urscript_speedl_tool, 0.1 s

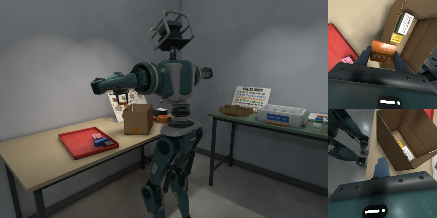R -19 322 1582, -44 74 -50, -88 -23 42, 0. L -321 312 1498, 10 98 14, 99 -10 0, 59. Base. Camera 552, 0 24 97, 100 0 0

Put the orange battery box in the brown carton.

speedl(in_tool([0.000, 0.000, 0.000, 0.00, 0.00, 0.00]), a=5) # right
rq_move(255) # right
speedl(in_tool([0.074, 0.266, 0.025, 0.19, 0.04, 0.26]), a=5) # left
rq_move(142) # left
set_base([0.000, 0.000, 0.00])
